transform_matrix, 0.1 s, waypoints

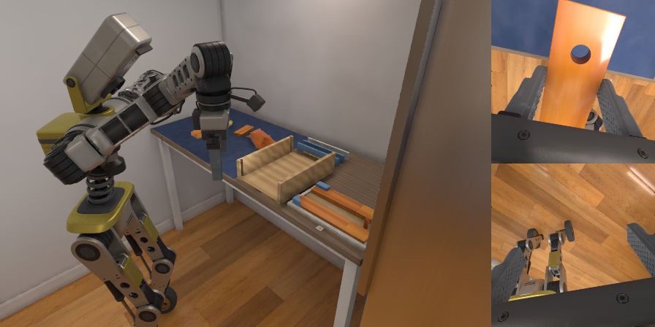R 453 -327 427, 0 0 -100, 0 -100 0, 110. L 330 441 182, 0 0 -100, 66 -75 0, 56. Base. Camera 527 -901 748, -3 87 -50, 100 1 -4
right matrix: 1.000 0.000 0.000 0.453 0.000 -1.000 0.000 -0.327 0.000 0.000 -1.000 0.427; gripper: 0.110
left matrix: 0.751 0.661 -0.001 0.330 0.661 -0.751 -0.003 0.441 -0.002 0.001 -1.000 0.182; gripper: 0.056
base: 0.000 0.000 0.000

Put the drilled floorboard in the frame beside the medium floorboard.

left matrix: 0.751 0.661 -0.003 0.331 0.661 -0.751 0.007 0.440 0.003 -0.007 -1.000 0.182; gripper: 0.046
base: 0.017 0.000 -0.024
